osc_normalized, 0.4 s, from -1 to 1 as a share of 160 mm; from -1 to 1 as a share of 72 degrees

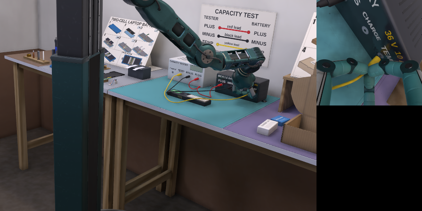R 518 451 43, 34 56 -75, 94 -12 33, 1, tips 0 -10 137, 5 3 134, -9 5 138. Base. Camera 354 -1216 512, -14 94 -32, 98 17 7

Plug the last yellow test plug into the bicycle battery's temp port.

[-0.001, 0.005, 0.004, 0.000, 0.000, 0.000, 1.00, 0.000, 0.006, 0.000, -0.006, -0.006, -0.006, 0.013, -0.006, -0.006, 0.000, 0.000, 0.000]
